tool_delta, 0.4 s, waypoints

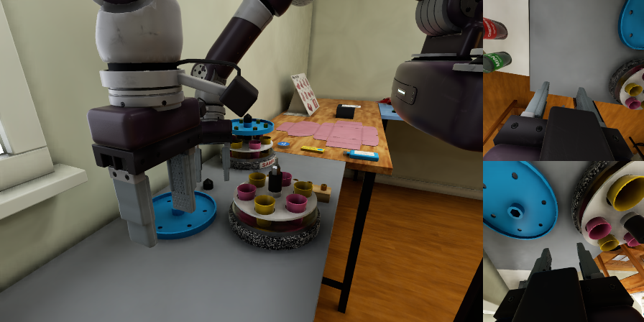R -67 242 504, 3 92 -39, 100 -1 5, 52. L -85 159 232, 0 100 0, 43 0 90, 55. Base. Camera 370, 0 38 93, 100 1 0

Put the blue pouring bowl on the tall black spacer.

R522465511515488528500 L500500500500500500500 B500500500
